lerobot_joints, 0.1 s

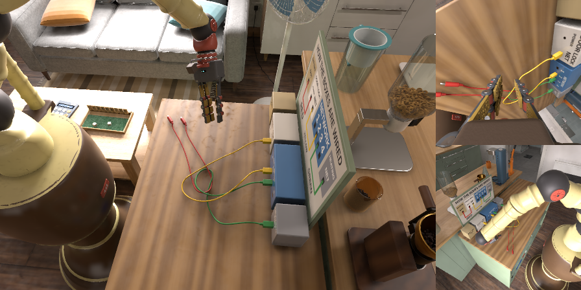R joints -38 30 23 88 -38 61 -1, 558 226 79, 16 -57 -81, 87 -30 39, 28. Torso joints 232. Base. Camera 635 -382 768, -6 58 -81, 100 9 -1
{"j1.pos": -38.5, "j2.pos": 30.3, "j3.pos": 22.6, "j4.pos": 87.6, "j5.pos": -38.4, "j6.pos": 61.4, "j7.pos": -0.8, "grip.pos": 22, "t1.pos": 232.4, "forward.pos": 0.0, "left.pos": 0.0, "turn_left.pos": 0.0}

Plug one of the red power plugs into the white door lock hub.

{"j1.pos": -37.0, "j2.pos": 25.6, "j3.pos": 22.7, "j4.pos": 93.1, "j5.pos": -31.9, "j6.pos": 54.0, "j7.pos": -18.3, "grip.pos": 24, "t1.pos": 232.4, "forward.pos": -0.1, "left.pos": 0.0, "turn_left.pos": 0.0}
